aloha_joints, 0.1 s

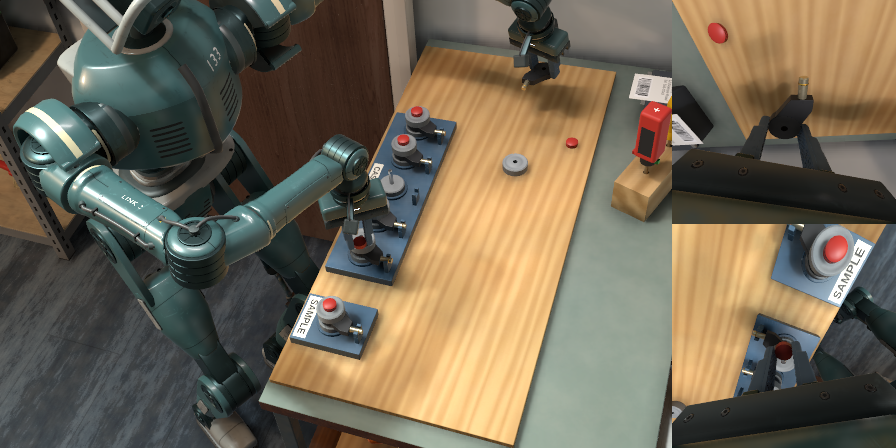R joints 86 -2 -98 90 -94 82 -55, 366 102 116, 0 0 -100, -54 -84 -1, 23. L joints 85 90 -99 79 77 -74 -95, 349 673 109, -1 27 -96, -100 -4 0, 40. Torso joints 363. Base. Camera 1189 -576 1390, -52 40 -75, 71 69 -12
[1.480, 1.565, -1.736, 1.371, 1.338, -1.288, -1.653, 0.36, 1.502, -0.040, -1.704, 1.565, -1.643, 1.436, -0.960, 0.21, 0.363, 0.000, 0.000, 0.000]

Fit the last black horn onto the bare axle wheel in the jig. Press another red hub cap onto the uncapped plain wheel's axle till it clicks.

[1.472, 1.576, -1.697, 1.589, 1.324, -1.459, -1.144, 0.27, 1.500, -0.074, -1.703, 1.538, -1.642, 1.438, -0.969, 0.00, 0.363, 0.000, 0.000, 0.000]
